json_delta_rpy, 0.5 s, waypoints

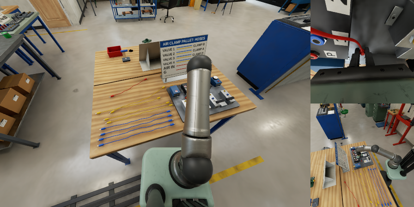R 549 -116 34, -27 39 -88, -82 -57 0, 13. Base. Head 0 55. Camera 5 150 712, 57 0 -82, 0 -100 0

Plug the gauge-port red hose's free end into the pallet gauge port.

{"arm": {"position": {"x": 116.6, "y": -49.4, "z": 145.4}, "rotation": {"roll": -21.2, "pitch": -14.5, "yaw": 21.3}, "grip": 0.00}, "base": {"forward": 0.0, "left": 0.1, "turn_left": 0.0}}
